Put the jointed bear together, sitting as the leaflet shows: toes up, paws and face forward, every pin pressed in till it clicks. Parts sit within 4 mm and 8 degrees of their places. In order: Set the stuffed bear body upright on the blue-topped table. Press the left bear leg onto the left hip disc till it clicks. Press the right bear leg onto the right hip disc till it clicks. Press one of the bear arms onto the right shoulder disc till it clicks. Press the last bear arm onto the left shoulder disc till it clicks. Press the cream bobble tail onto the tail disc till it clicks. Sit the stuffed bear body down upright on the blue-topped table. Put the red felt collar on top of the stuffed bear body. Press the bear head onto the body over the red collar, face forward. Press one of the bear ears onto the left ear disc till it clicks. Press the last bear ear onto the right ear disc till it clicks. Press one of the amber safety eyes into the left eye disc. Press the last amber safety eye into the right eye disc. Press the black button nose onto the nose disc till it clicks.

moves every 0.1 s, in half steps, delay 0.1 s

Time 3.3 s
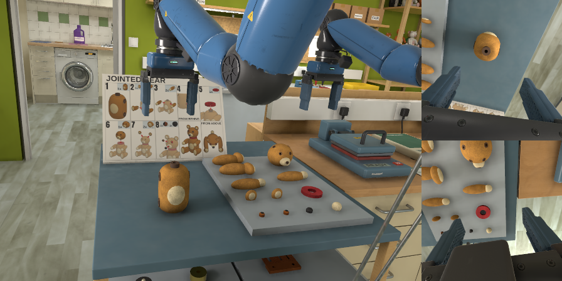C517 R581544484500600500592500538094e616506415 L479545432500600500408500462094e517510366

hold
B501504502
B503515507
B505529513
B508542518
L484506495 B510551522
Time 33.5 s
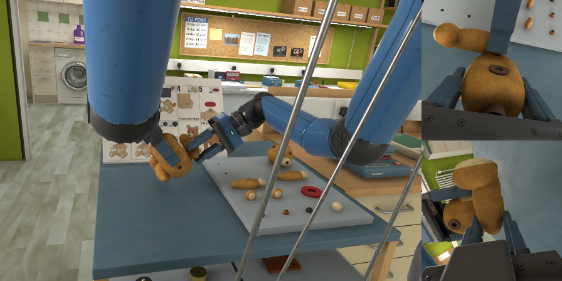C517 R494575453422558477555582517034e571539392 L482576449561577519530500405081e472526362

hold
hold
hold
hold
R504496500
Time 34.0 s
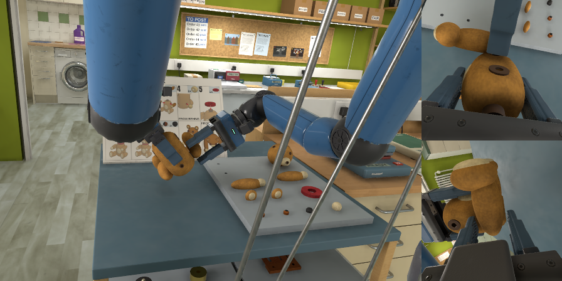C517 R494575453422558477556581516048e571539392 L482576449562576519529500404081e472526362

R521486505
R538476512499502498500 L500498500
R554484521493510488500
R562502528487520475500
R562522533481530467500
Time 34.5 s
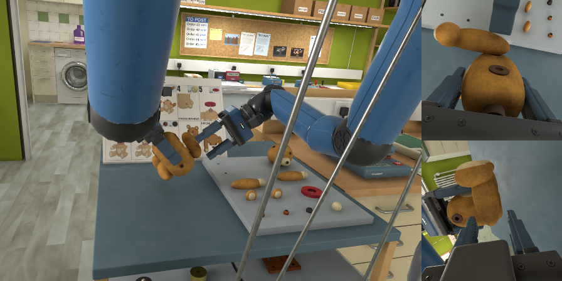C517 R501571455424561478560579513048e573539393 L482576449562576519529500404081e472526362

R560534532479536464500
R561538529479538461500
R561534531479540461500
R565530529480544463500
R567528528484544465500
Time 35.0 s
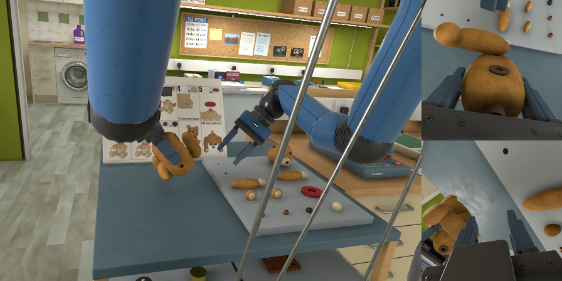C517 R519580464442581487581554475048e574539395 L482576449562576519529500404081e472526362

R569524527487544466500
R569520524489546465500
R571516524489548465500
R573514523491548466500
R574510520494548467500
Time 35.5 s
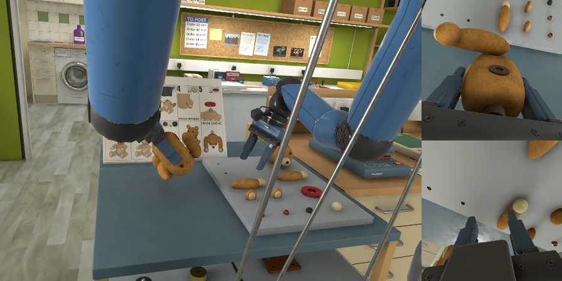C517 R538586472467594495573522435048e575538397 L482576449562576519529500404081e472526362

R575506517495550469500
R572502516497548472500
R567500515499544473500
R550498510500534479500
R534498505500524487500
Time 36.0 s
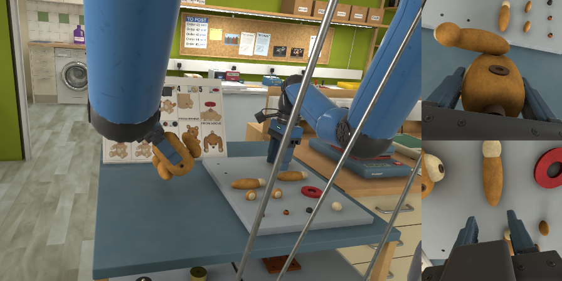C517 R558588477494600500539502408048e576537399 L482576449562576519529500404081e472526362

R517498502501512493500
hold
hold
R498522496
R498546496498500501500
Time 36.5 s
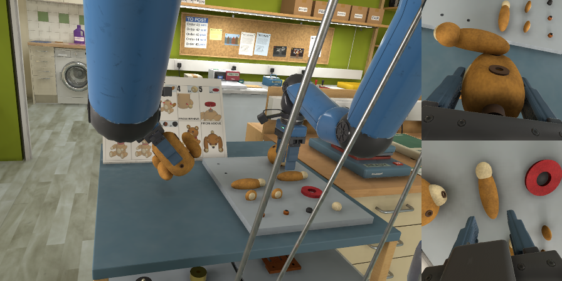C517 R562588478501600501529500404048e576537399 L482576449562576519529500404081e472526362

R499552498
R500542500500500500460
R499524498500500500460
R499506498501500502460
hold
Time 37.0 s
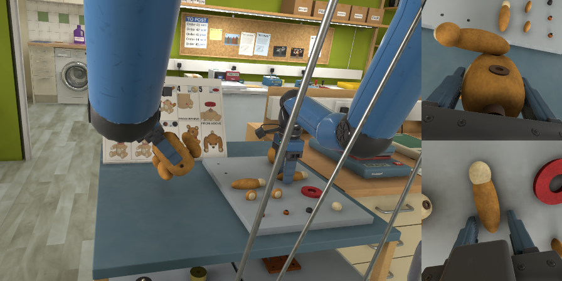C517 R562599477500600499528499404048e576537399 L482576449562576519529500404081e472526362

R502500499500500500464
R500500500
R499496498
R497476499500498500500
R488458499500492504500
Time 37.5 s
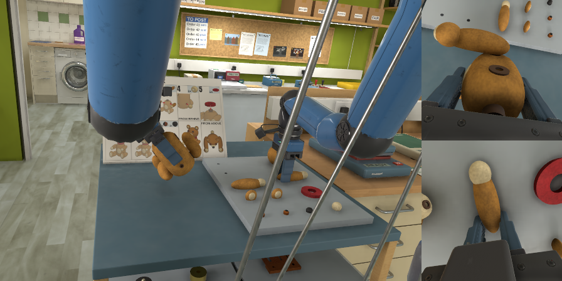C517 R562598477500600500529500404026e576537399 L482576449562576519529500404081e472526362

R455454496503476514500
R424462493504462525500
R406466489507452530500
R400466487508448532500
R399462481509448534500
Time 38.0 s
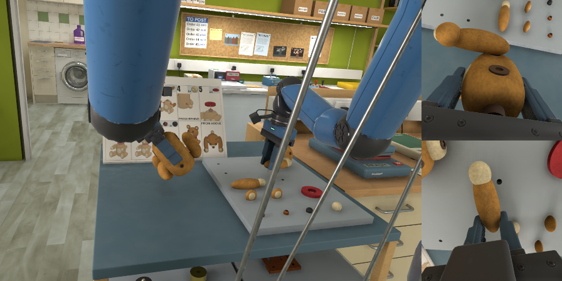C517 R547588476484599501552509415026e574538398 L482576449562576519529500404081e472526362

R402458477511448535500
R406454472513448534500
R409450469513450534500
R412446463516450535500
R415444459517450536500
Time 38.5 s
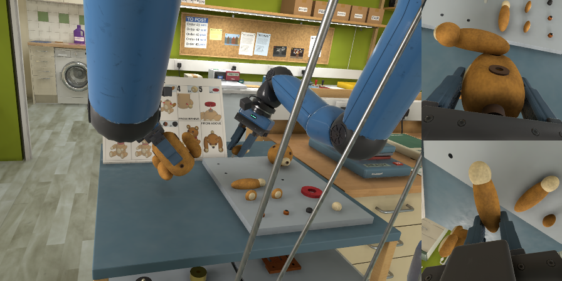C517 R521577469455589496579538451026e572538397 L482576449562576519529500404081e472526362

R420442456517452536500
R426440453519452535500
R433440450519454535500
R437444449518460534500
R447466460513472525500
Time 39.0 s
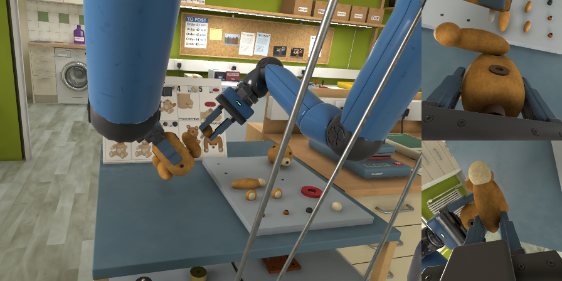C517 R499561457432572483573568497026e570538395 L482576449562576519529500404081e472526362

R458490472507484514500
R477500487
R494502497501498502500
hold
hold
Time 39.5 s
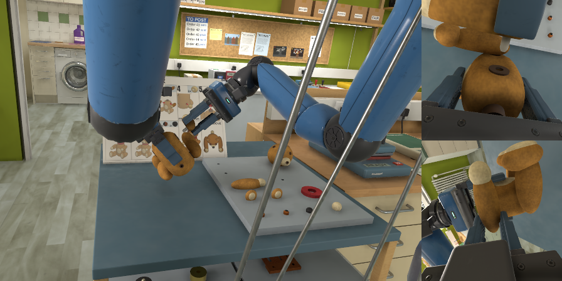C517 R490557450427564478563577513026e568538394 L482576449562576519529500404081e472526362

R502498499
hold
R495504498498502501500
R482516496
R476520492497502499500
R478518493
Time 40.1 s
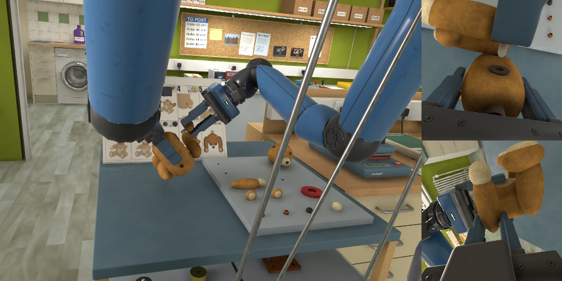C517 R488558450426564478563577512026e568538394 L482576449562576519529500404081e472526362

R484514495
R484514495
R484512495
R484512495
R486514494
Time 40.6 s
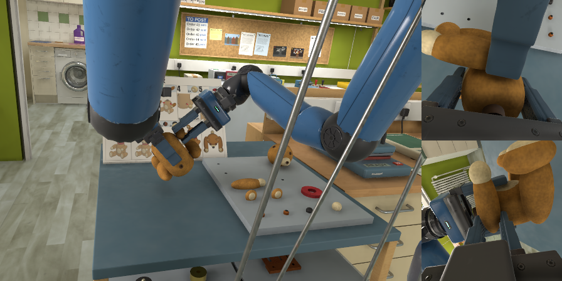C517 R483563448427564478563577511026e566538394 L482576449561577519529500404081e472526362

R488510495
hold
hold
R488510495
R486512494
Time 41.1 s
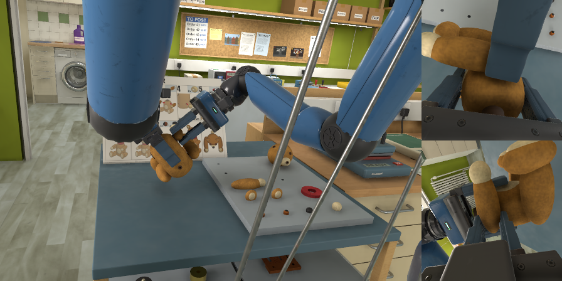C517 R482563448427564478564576511026e566538393 L481577449561577519530499405081e472526362

hold
hold
hold
R502500499
R513492502499498503513
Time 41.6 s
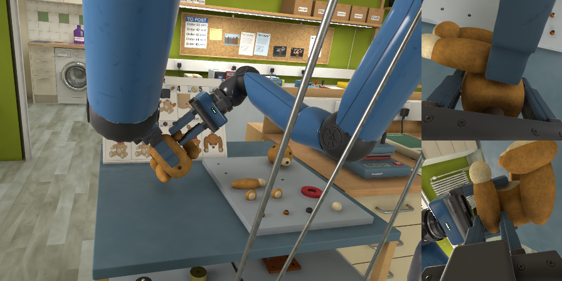C517 R482563448427565478564576511027e566538393 L481577449561577518530499405081e472526362

R512494501
R504498500
hold
hold
hold
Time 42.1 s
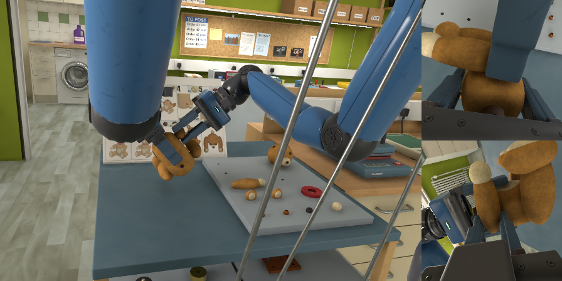C517 R484562449426564478563577511027e566538393 L482576449561577519529500404081e472526362

hold
hold
hold
hold
R504496500
R518482504
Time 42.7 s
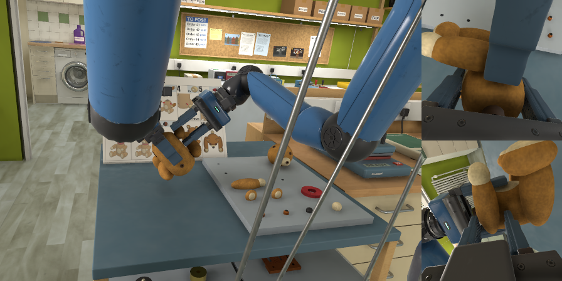C517 R484562449426564477563577511040e566538394 L482576449562576519529500404081e472526362

R534472509502498499510
R547478512516488496500
R551492511531476490500
R548508509540468486500
R540518508541464483500
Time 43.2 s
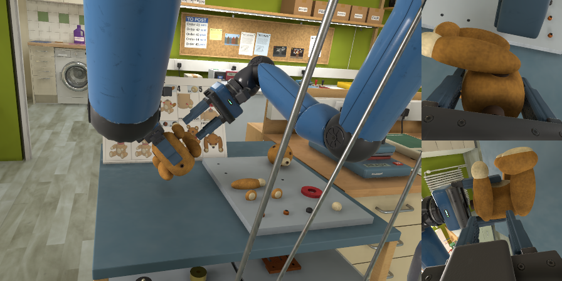C517 R494558451432571480564570531050e568538394 L483576449562576519529500404081e472526362

R538524507540460481500
R538526507540458481500
R539528506537458480500
R539530506533456481500
R539534506530452480500
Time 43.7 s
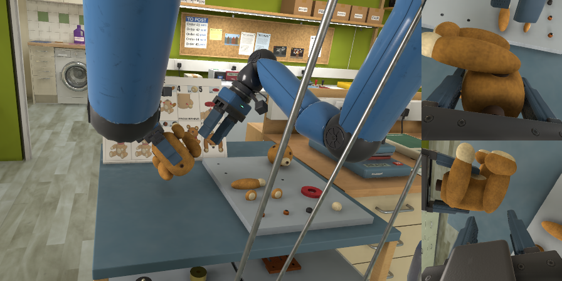C517 R505566454453587487552540575050e568538394 L482576449562576519529500404081e472526362

R539536506529452478500
R539536506526452477500
R539538506524450476500
R539542506522448477500
R539544506517448477500
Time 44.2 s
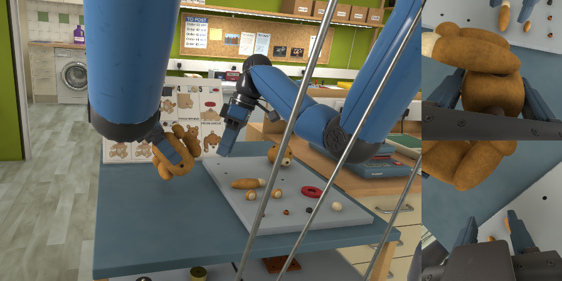C517 R515575456475596492520513597050e568538392 L482576449562576519529500404081e472526362

R539542506515450476500
R538540507512454476500
R528534506508464480500
R517522502505474488500
R509510500503488494500
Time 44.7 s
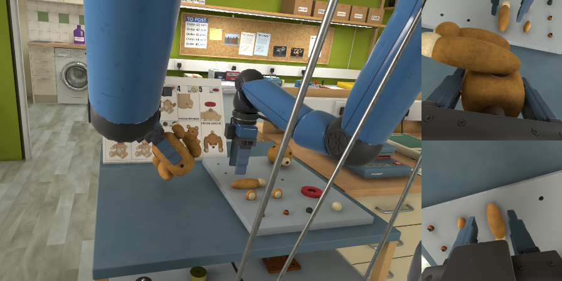C517 R525586457498600498477501597050e567539391 L482576449562576519529500404081e472526362

hold
R502500499500500500500
hold
hold
R499522498 L493498499511512503500
